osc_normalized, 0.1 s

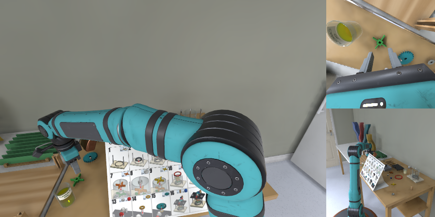R 345 662 879, 2 0 -100, 63 77 1, 42. Base. Camera -66 252 1393, 88 6 -47, 7 -100 -1

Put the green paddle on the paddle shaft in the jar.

[0.001, 0.003, -0.014, 0.000, 0.000, 0.000, 0.24, 0.000, 0.000, 0.000]
